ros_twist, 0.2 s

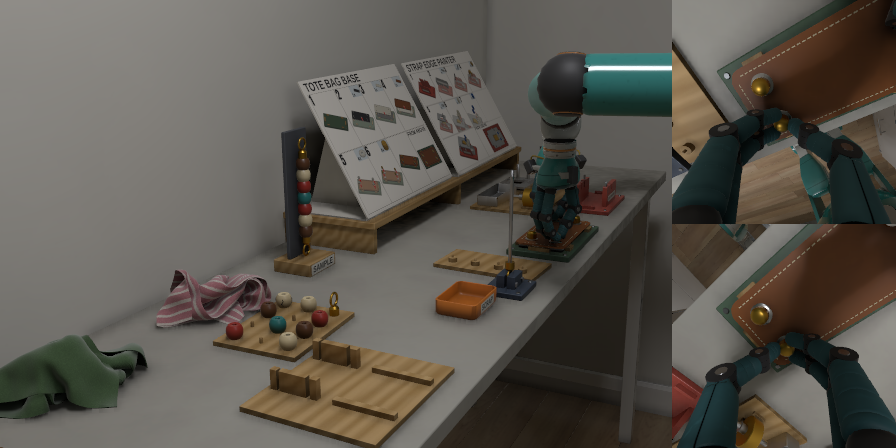R 429 -190 44, -1 1 -100, 69 72 0, 6, tips 0 -12 144, 12 10 145, -12 12 146. L 410 -41 44, -1 0 -100, -64 -77 1, 6, tips 0 12 145, 12 -11 146, -12 -11 146. Base. Camera 273 1489 484, 34 -90 -27, -94 -35 -3

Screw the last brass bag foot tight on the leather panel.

right_twist: {linear: {x: -0.004, y: 0.000, z: 0.005}, angular: {x: 0.00, y: 0.00, z: -0.07}}
right_gripper: {position: 0.007}
right_thumb: {thumb_x: 0.000, thumb_y: -0.047, thumb_z: 0.016}
right_index: {index_x: 0.000, index_y: 0.030, index_z: 0.010}
right_middle: {middle_x: 0.000, middle_y: 0.050, middle_z: 0.014}
left_twist: {linear: {x: -0.003, y: -0.002, z: 0.001}, angular: {x: 0.00, y: 0.02, z: -0.10}}
left_gripper: {position: 0.008}
left_thumb: {thumb_x: 0.000, thumb_y: 0.048, thumb_z: 0.017}
left_index: {index_x: 0.000, index_y: -0.045, index_z: 0.012}
left_middle: {middle_x: 0.000, middle_y: -0.040, middle_z: 0.011}
cmd_vel: {linear: {x: 0.000, y: 0.000}, angular: {z: 0.00}}
